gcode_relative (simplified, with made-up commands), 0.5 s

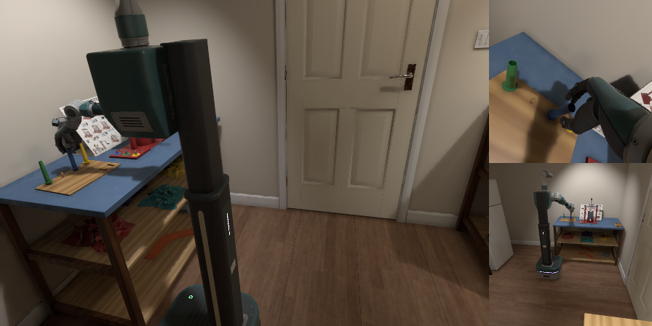R 731 -262 871, 1 0 -100, 100 1 1, 37, tips 15 21 124, 24 72 126, 6 73 126, -10 40 66, -22 39 60. Base. Camera -455 698 1349, 29 -86 -43, -96 -29 -7

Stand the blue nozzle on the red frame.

G91 G1 X-0.2 Y-0.7 Z-0.1 A0.0 B0.0 C0.0 S22.4
M100 (thumb) 0.0 6.6 0.3
M100 (index) -0.2 -9.8 0.6
M100 (middle) 0.0 -9.4 0.1
